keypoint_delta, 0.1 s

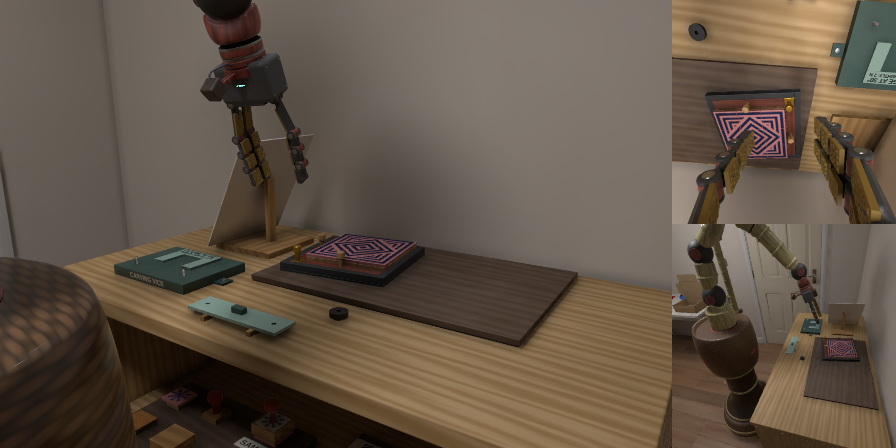R -93 126 875, 21 94 28, -87 5 49, 68. Base. Camera 319, 0 24 97, 100 1 0

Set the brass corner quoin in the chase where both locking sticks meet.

R501500501503500498495501503 B500500500
